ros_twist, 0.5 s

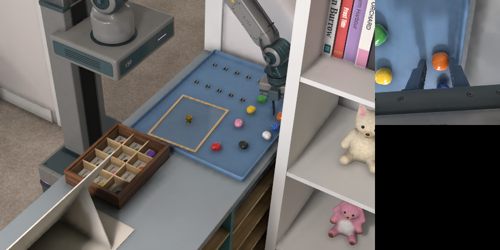R 707 16 27, 13 2 -99, 99 11 13, 37. Base. Camera 1302 -1418 1291, -42 63 -65, 84 55 0

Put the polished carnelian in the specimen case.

twist: {linear: {x: 0.007, y: 0.001, z: -0.001}, angular: {x: 0.00, y: 0.00, z: 0.00}}
gripper: {position: 0.037}
cmd_vel: {linear: {x: 0.000, y: 0.000}, angular: {z: 0.000}}
